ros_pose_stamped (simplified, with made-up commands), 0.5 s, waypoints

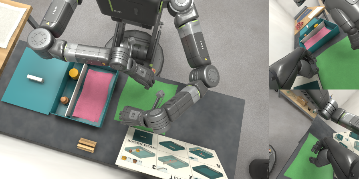R 361 158 91, 0 -1 -100, 3 100 -1, 18, tips 15 30 125, 21 63 125, 4 64 125, -13 64 121, -27 66 109. L 541 147 92, 0 -1 -100, 4 100 -1, 19, tips 15 -30 124, 21 -63 125, 4 -64 125, -13 -64 122, -28 -66 109. Base. Camera 649 187 982, -25 -6 -97, -26 96 0
right_pose: {position: {x: 0.3609, y: 0.1580, z: 0.0910}, orientation: {x: -0.016, y: -1.000, z: 0.003, w: 0.001}}
right_gripper: {position: 0.0184}
right_thumb: {thumb_x: 0.0149, thumb_y: 0.0301, thumb_z: 0.1248}
right_index: {index_x: 0.0210, index_y: 0.0634, index_z: 0.1253}
right_middle: {middle_x: 0.0038, middle_y: 0.0636, middle_z: 0.1252}
right_ring: {ring_x: -0.0127, ring_y: 0.0636, ring_z: 0.1214}
right_little: {little_x: -0.0273, little_y: 0.0660, little_z: 0.1089}
left_pose: {position: {x: 0.5405, y: 0.1472, z: 0.0918}, orientation: {x: 0.019, y: 1.000, z: -0.004, w: 0.002}}
left_gripper: {position: 0.0185}
left_thumb: {thumb_x: 0.0149, thumb_y: -0.0298, thumb_z: 0.1241}
left_index: {index_x: 0.0206, index_y: -0.0630, index_z: 0.1250}
left_middle: {middle_x: 0.0041, middle_y: -0.0636, middle_z: 0.1251}
left_ring: {ring_x: -0.0127, ring_y: -0.0638, ring_z: 0.1220}
left_little: {little_x: -0.0279, little_y: -0.0661, little_z: 0.1094}
base: {forward: 0.0000, left: 0.0000, turn_left: 0.000}

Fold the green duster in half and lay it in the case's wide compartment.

right_pose: {position: {x: 0.3555, y: 0.2080, z: 0.0876}, orientation: {x: -0.023, y: -1.000, z: 0.001, w: 0.002}}
right_thumb: {thumb_x: 0.0151, thumb_y: 0.0300, thumb_z: 0.1240}
right_index: {index_x: 0.0208, index_y: 0.0642, index_z: 0.1251}
right_middle: {middle_x: 0.0039, middle_y: 0.0632, middle_z: 0.1252}
right_ring: {ring_x: -0.0126, ring_y: 0.0637, ring_z: 0.1214}
right_little: {little_x: -0.0273, little_y: 0.0661, little_z: 0.1089}
left_pose: {position: {x: 0.5348, y: 0.1949, z: 0.0871}, orientation: {x: 0.023, y: 1.000, z: -0.001, w: 0.000}}
left_gripper: {position: 0.0188}
left_thumb: {thumb_x: 0.0148, thumb_y: -0.0293, thumb_z: 0.1243}
left_index: {index_x: 0.0206, index_y: -0.0631, index_z: 0.1250}
left_middle: {middle_x: 0.0042, middle_y: -0.0630, middle_z: 0.1253}
left_ring: {ring_x: -0.0127, ring_y: -0.0632, ring_z: 0.1220}
left_little: {little_x: -0.0278, little_y: -0.0660, little_z: 0.1087}
base: {forward: 0.0000, left: 0.0001, turn_left: 0.000}
